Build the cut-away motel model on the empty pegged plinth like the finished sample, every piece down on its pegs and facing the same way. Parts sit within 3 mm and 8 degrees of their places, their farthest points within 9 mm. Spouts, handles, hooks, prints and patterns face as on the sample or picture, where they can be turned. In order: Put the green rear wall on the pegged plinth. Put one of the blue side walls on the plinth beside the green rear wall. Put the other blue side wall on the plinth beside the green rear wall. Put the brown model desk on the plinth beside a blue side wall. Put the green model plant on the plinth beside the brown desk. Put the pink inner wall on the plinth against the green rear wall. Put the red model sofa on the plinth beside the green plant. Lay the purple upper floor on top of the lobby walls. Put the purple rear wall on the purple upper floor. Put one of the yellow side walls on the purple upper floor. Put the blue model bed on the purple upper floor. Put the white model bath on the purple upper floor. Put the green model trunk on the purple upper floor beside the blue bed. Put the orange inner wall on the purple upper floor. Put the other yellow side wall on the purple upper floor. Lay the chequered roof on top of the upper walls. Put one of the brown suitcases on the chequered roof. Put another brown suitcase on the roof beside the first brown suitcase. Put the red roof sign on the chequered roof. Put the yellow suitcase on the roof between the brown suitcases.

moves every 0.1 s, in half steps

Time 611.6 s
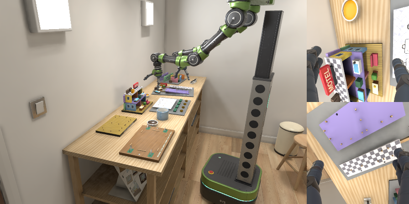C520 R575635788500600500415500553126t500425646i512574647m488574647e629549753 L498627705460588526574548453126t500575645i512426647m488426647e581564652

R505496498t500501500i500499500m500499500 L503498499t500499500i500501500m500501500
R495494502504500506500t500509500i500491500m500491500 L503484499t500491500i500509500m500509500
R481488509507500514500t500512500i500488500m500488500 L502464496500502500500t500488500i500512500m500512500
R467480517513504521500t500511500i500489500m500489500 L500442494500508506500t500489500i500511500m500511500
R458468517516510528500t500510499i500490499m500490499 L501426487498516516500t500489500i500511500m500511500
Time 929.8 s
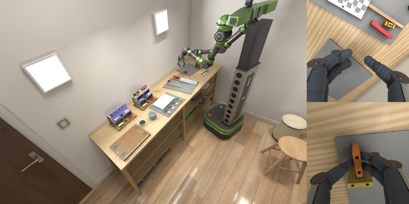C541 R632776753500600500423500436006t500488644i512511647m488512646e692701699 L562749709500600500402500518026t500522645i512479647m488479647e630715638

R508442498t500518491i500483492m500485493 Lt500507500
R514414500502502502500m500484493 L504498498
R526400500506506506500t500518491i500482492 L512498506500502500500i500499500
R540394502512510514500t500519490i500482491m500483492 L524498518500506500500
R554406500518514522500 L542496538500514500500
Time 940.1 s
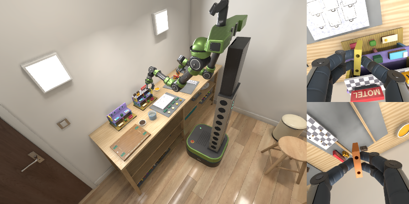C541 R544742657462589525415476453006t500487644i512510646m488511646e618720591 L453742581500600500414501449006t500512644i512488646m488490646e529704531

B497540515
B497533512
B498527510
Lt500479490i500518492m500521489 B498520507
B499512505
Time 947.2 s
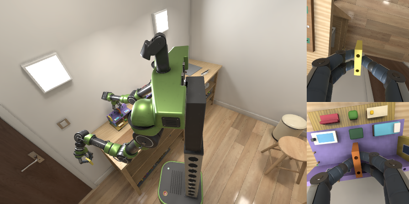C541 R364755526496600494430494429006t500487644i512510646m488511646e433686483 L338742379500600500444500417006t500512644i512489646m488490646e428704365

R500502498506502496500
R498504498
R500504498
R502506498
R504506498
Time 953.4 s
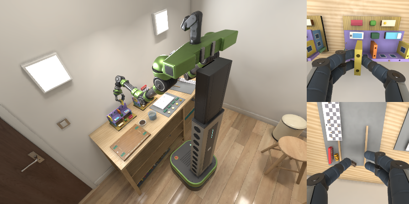C541 R540730659499600499455499411024t500479646i512520647m488520647e568700567 L379729532500600500427499432006t500512644i512489646m488490646e455695489

B497472465
B498482476
B499492488
hold
hold
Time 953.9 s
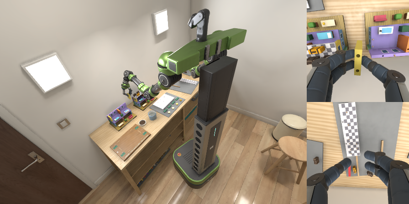C541 R568730665499600499446499416024t500479646i512520647m488520647e583700571 L396729554499600500421499439006t500512644i512489646m488490646e465695501

hold
hold
hold
hold
hold
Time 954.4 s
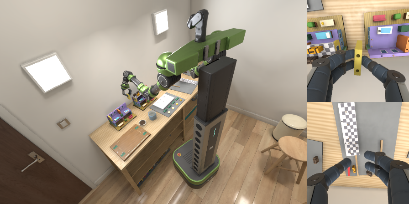C541 R567730665500600500446500416024t500479646i512520647m488520647e583699571 L395730554500600500421500439006t500512644i512489646m488490646e465695501

hold
hold
hold
hold
hold
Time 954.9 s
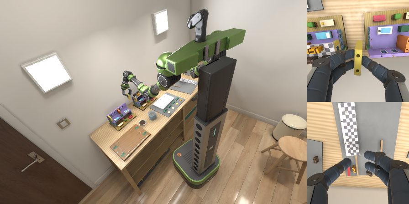C541 R567729664500600500447500416024t500479646i512520647m488520647e583699571 L395730554500600500421500439006t500512644i512489646m488490646e465695501

L488498486502496498500
L472498472504490498500
L452510454506484496500
L442526446506482494500
L448558450506484494500
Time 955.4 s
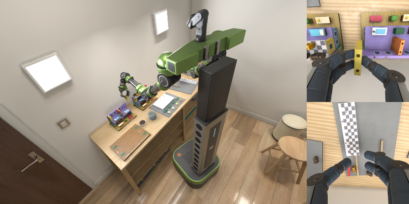C541 R567729665500600500446500416024t500479646i512520647m488520647e583699571 L388731548502600503426503433006t500512644i512489646m488490646e461694499

L462582466504488496500
L478598484502494498500
L486596500
L492580506
L494560506
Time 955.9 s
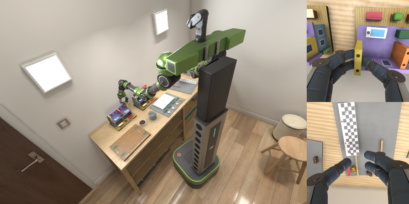C541 R567729664500600500446500416024t500479646i512520647m488520647e583699571 L382750545504600504429506430006t500512644i512489646m488490646e458693497

L498534502
hold
hold
hold
hold
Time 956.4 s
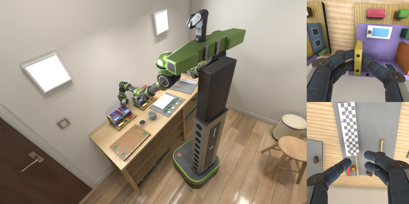C541 R567729664500600500446500416024t500479646i512520647m488520647e583699571 L382754545504600505429506430006t500512644i512489646m488490646e457692498

hold
hold
hold
L504496498
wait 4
L502502502
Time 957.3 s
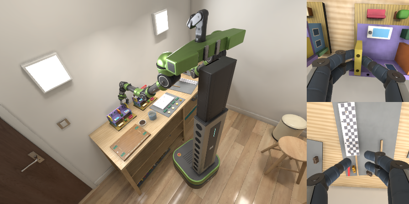C541 R567729664500600500446500416024t500479646i512520647m488520647e583699571 L382754545504600505429506430006t500512644i512489646m488490646e457692498

L502506506500502500500
L502508504
L502506502
L502506498
L502508498
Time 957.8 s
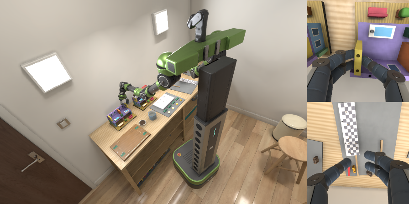C541 R567729664500600500446500416024t500479646i512520647m488520647e583699571 L382756546504600504429506430006t500512644i512489646m488490646e457691498

L502512498
L502514498
L504514496
L504514496
hold
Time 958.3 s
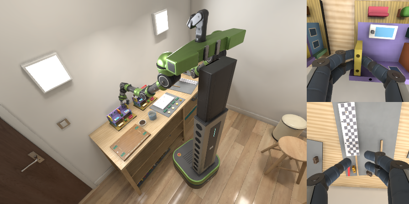C541 R567729664500600500446500416024t500479646i512520647m488520647e583699571 L382758546504600505428506430006t500512644i512489646m488490646e457691499

L504508496
hold
hold
R520504502502500502500t500492500i500508500m500508500 L504504496t500490496i500509496m500511495
R538514504504500506500t500483500i500516500m500516500 L504502498t500501500i500501500m500501500
R552542508504500508500t500477500i500523500m500523500 L502500498t500501500i500499500m500499500
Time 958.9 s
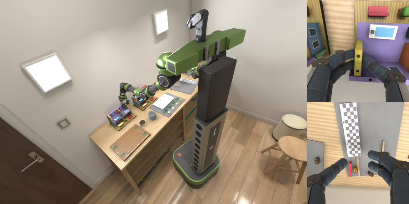C541 R571731665498600501446500416045t500468646i512530647m488530647e585700570 L382759546504600505428506430008t500514645i512488646m488489646e457691499

R550572508504500508500t500478500i500522500m500523500 L502500500t500502500i500497500m500497500
R542602506504500506500 Lt500503500i500496500m500496500
R532620504i500508499m500508499 L502494500t500505500i500494500m500492500
R522628502 L502476498t500506500
R516630500502500502500 L502456498t500503500
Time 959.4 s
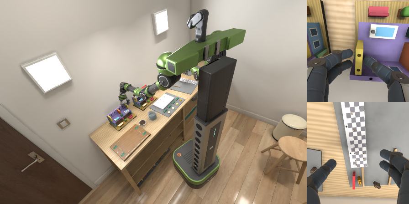C541 R578754667495600503447499415081t500450646i512549647m488549647e590704566 L382757547504600505429506430021t500520645i512482646m488482646e457691499

R510624498 L500428496500500502500t500501501i500498501
R506612496 L502414498498500502500t500500501
R502590496 L502424498494500504500
R502568498 L504446500492500506500
R502540498 L502474498492500506500
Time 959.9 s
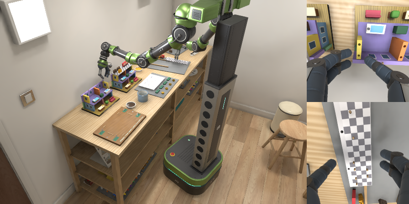C537 R569774821493600502467499406082t500450646i512549646m488549646e603705726 L404744659501600503446503416023t500521646i512480647m488480646e489691630

L502488499
hold
hold
R500496498
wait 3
R500498500
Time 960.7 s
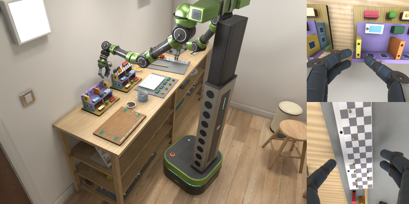C537 R569776821493600502467500406082t500450646i512549646m488549646e603704726 L404742659500600500446500416023t500521646i512480647m488480646e489691631

hold
hold
R502498499
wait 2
R502510499
R502524499
R503542497
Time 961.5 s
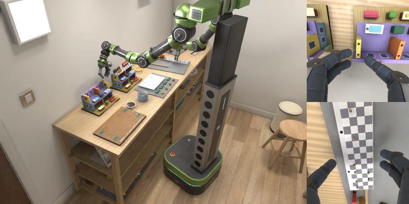C537 R569778822493600502467500406082t500450646i512549646m488549646e603704727 L404742659500600500446500416023t500521646i512480647m488480646e489691631

R503548497
R501544496
R500530498
hold
hold
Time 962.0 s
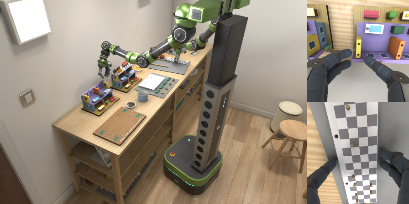C537 R569786821493600502467499406082t500450646i512549646m488549646e601702729 L404742659500600500446500416023t500521646i512480647m488480646e489691631

hold
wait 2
Rt500504500i500495500m500495500
Rt500511500i500488500m500488500
Rt500507500i500494500m500494500
Rt500506499i500495500m500495500
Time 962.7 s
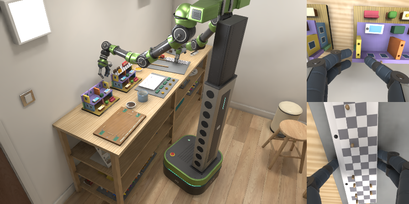C537 R569786821493600502467500406068t500457646i512542647m488542646e601702729 L404742659500600500446500416023t500521646i512480647m488480646e489691631

Rt500513498i500490499m500490499
Rt500523496i500482498m500482498
R502494499t500523495i500481497m500481497
R502476499t500525495i500478497m500478497
R502452499
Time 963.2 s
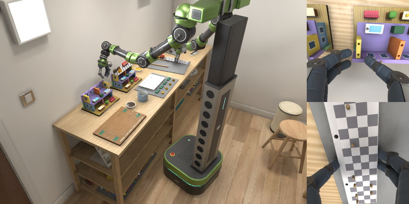C537 R569785821493600502467500406064t500460645i512541646m488541646e602702729 L404742659500600500446500416023t500521646i512480647m488480646e489691631

R501420496
R499396496t500524495
R497374493
R494364492500498500500
R488360489499496498500
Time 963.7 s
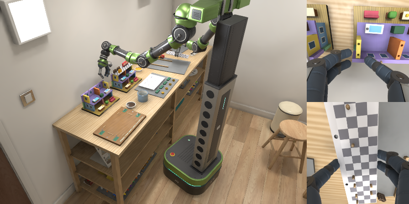C537 R568764821493600502467500406064t500460645i512540647m488541647e603706724 L404742659500600500446500416023t500521646i512480647m488480646e489691631

R483362484499494498500
R475364476499490496500
R465370467499488496500
R451388456497484493500
R442412448497480493500
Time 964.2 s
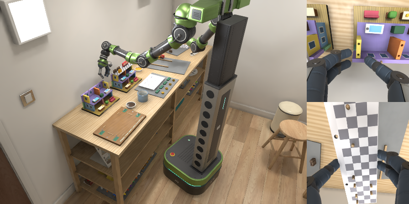C537 R562737816496600502474500403064t500460645i512540647m488541647e600704724 L404742659500600500446500416023t500521646i512480647m488480646e489691631

R442444448497480493500t500523496i500480497m500480497
R453472456497484493500
R472490471497490495500
R487496487
hold
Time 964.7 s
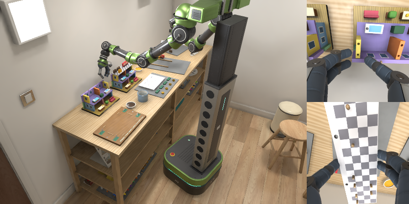C537 R553730808500600500484500401064t500460645i512541647m488541647e595704723 L404743659500600500446500416023t500521646i512480647m488480646e489691631

hold
hold
hold
hold
R503500497
hold
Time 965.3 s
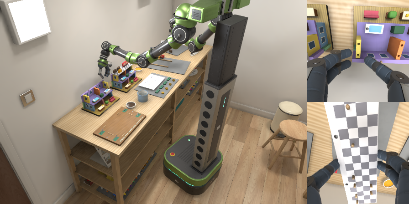C537 R553730808500600499485500401064t500460645i512541647m488541647e595704723 L404742659500600500446500416023t500521646i512480647m488480646e489691631

hold
hold
hold
B500501505
B500502513
B500504524
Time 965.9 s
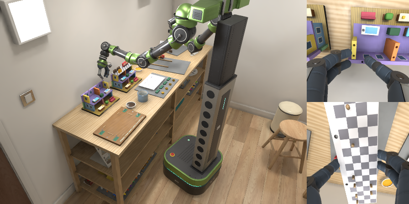C537 R549730806500600499487499401064t500460645i512541647m488541647e594704722 L403742654500600500448500414023t500521646i512480647m488480646e489691629

B500506533
B500509542
B500510550
B500511559
B500512566
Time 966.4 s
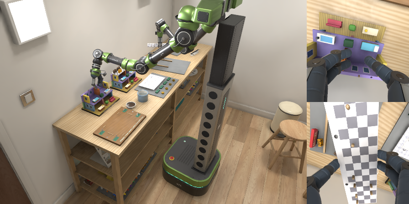C537 R514730791500600499504499400064t500460645i512541647m488541647e575704716 L397742616500600500464500407023t500521646i512480647m488480646e486691608

B500514572
B500515577
B500515581
B500516584
B500516586
